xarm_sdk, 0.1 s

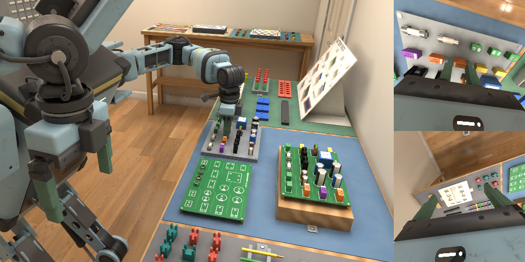R 380 -282 1118, 0 0 -100, 0 100 0, 110. L 440 397 881, 0 0 -100, -12 99 0, 28. Base. Camera 664 -590 1423, -29 83 -47, 94 33 2
right.set_servo_cartesian([379.9, -282.2, 1118.2, 180.0, 0.1, 180.0])
right.set_gripper_position(850)
left.set_servo_cartesian([439.6, 397.0, 881.0, -179.7, 0.2, -173.4])
left.set_gripper_position(217)
base.move(0.0, 0.0, 0.0)

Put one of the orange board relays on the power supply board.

right.set_servo_cartesian([380.0, -282.2, 1118.2, 180.0, 0.1, 180.0])
left.set_servo_cartesian([439.2, 398.1, 885.2, -179.7, 0.2, -173.4])
left.set_gripper_position(171)
base.move(-0.1, 0.1, 0.0)
